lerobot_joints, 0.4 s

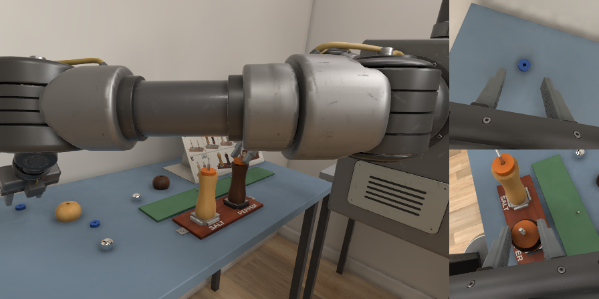R joints 105 23 -109 120 -33 -3 -78, 448 25 158, 6 64 -77, 100 -9 0, 38. L joints 84 48 -100 66 -38 -13 -70, 744 485 51, 64 5 -77, 9 -100 0, 52. Torso joints 729. Camera -19 605 392, 65 -71 -28, -72 -69 9
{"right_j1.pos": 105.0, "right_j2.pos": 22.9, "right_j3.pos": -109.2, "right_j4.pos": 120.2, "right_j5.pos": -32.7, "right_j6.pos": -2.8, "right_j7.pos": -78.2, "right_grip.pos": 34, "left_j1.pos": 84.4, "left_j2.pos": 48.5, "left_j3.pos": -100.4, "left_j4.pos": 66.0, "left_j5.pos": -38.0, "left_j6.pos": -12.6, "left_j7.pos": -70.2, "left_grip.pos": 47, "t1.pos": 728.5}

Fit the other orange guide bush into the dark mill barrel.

{"right_j1.pos": 104.5, "right_j2.pos": 22.9, "right_j3.pos": -109.4, "right_j4.pos": 120.0, "right_j5.pos": -32.5, "right_j6.pos": -3.2, "right_j7.pos": -78.7, "right_grip.pos": 25, "left_j1.pos": 84.2, "left_j2.pos": 47.4, "left_j3.pos": -100.5, "left_j4.pos": 63.9, "left_j5.pos": -37.8, "left_j6.pos": -11.7, "left_j7.pos": -70.7, "left_grip.pos": 47, "t1.pos": 728.5}
